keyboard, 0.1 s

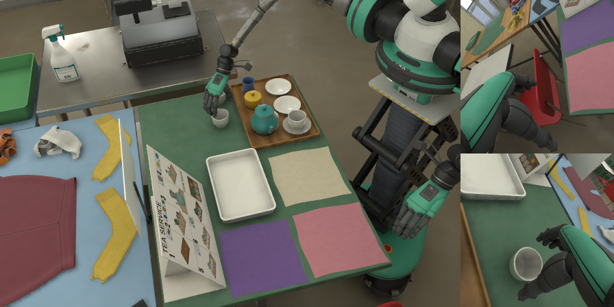R -124 1185 1363, 2 100 0, -60 1 -80, 92, tips 15 -7 125, 21 100 126, 4 100 125, -12 100 122, -27 99 105. L 426 1068 709, 0 100 -1, 81 0 58, 96, tips 15 12 123, 21 -106 124, 4 -106 125, -13 -107 122, -28 -104 102. Base. Camera 1282, -5 73 68, 100 7 0

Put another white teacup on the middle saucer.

R> f8
